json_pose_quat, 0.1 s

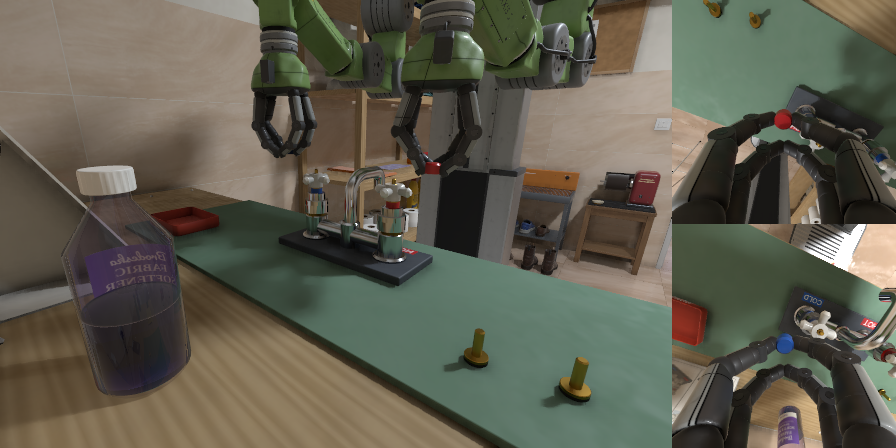R 524 -118 183, 0 0 -100, -38 93 1, 12, tips 18 -13 146, 18 15 146, -18 5 145, -18 -5 145. L 502 148 177, 0 0 -100, 38 -93 0, 12, tips 18 13 146, 18 -15 146, -18 -4 145, -18 5 145. Base. Camera 911 328 228, -73 -62 -30, -65 76 0
{"right": {"position": [0.524, -0.118, 0.183], "rotation": [0.001, 0.193, -0.981, -0.003], "gripper": 0.012, "thumb": [0.018, -0.013, 0.146], "index": [0.018, 0.015, 0.146], "middle": [-0.018, 0.005, 0.145], "ring": [-0.018, -0.005, 0.145]}, "left": {"position": [0.502, 0.148, 0.177], "rotation": [0.002, 0.982, 0.191, -0.001], "gripper": 0.012, "thumb": [0.018, 0.013, 0.146], "index": [0.018, -0.015, 0.146], "middle": [-0.018, -0.004, 0.145], "ring": [-0.018, 0.005, 0.145]}, "base": [0.000, 0.000, 0.000]}

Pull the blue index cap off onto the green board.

{"right": {"position": [0.542, -0.163, 0.163], "rotation": [0.001, 0.193, -0.981, -0.001], "gripper": 0.000, "thumb": [0.018, 0.012, 0.132], "index": [0.018, -0.021, 0.124], "middle": [-0.018, -0.029, 0.121], "ring": [-0.018, 0.029, 0.121]}, "left": {"position": [0.516, 0.183, 0.150], "rotation": [0.000, 0.982, 0.191, 0.002], "gripper": 0.000, "thumb": [0.018, -0.013, 0.131], "index": [0.018, 0.022, 0.123], "middle": [-0.018, 0.030, 0.120], "ring": [-0.018, -0.030, 0.120]}}
